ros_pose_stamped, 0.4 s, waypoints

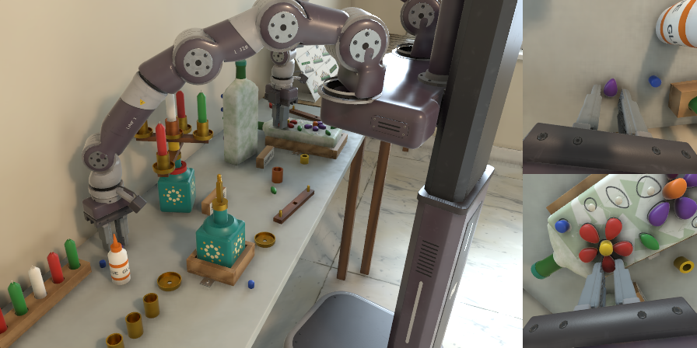R 434 -109 76, 0 0 -100, -100 8 0, 17. L 408 560 16, 0 0 -100, 9 100 0, 27. Base. Camera -341 1036 659, 52 -70 -49, -80 -60 2
right_pose: {position: {x: 0.4339, y: -0.1093, z: 0.0757}, orientation: {x: -0.680, y: 0.733, z: 0.000, w: 0.002}}
right_gripper: {position: 0.0172}
left_pose: {position: {x: 0.4081, y: 0.5603, z: 0.0158}, orientation: {x: 0.044, y: 0.999, z: 0.001, w: 0.000}}
left_gripper: {position: 0.0272}
base: {forward: 0.0000, left: 0.0000, turn_left: 0.000}

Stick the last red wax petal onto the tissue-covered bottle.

right_pose: {position: {x: 0.4339, y: -0.1091, z: 0.0732}, orientation: {x: -0.680, y: 0.733, z: 0.000, w: 0.002}}
right_gripper: {position: 0.0114}
left_pose: {position: {x: 0.4080, y: 0.5602, z: 0.0132}, orientation: {x: 0.044, y: 0.999, z: 0.003, w: 0.003}}
